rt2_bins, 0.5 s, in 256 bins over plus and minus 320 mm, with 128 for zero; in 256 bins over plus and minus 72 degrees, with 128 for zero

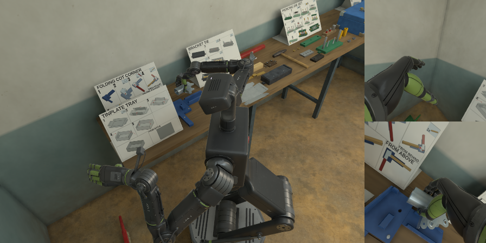R 360 -578 110, 11 11 -99, 79 -61 3, 43, tips 15 17 124, 21 75 125, 4 75 125, -12 74 122, -28 73 109. L 484 246 348, 63 -55 -55, -78 -46 -43, 96, tips 15 12 123, 21 -106 124, 4 -106 125, -13 -107 122, -28 -104 102. Base. Camera -9 766 1172, 20 -68 -70, -98 -19 -9

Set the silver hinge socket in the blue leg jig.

0 128 139 129 128 127 164 180 128 128 128 128 128 128 128 128 128 128 128 128 128 128 128 128 128 128 128 128 128 0 128 128 128 128 128 128 128 128 128 128 128 128 128 128 128 128 128 128
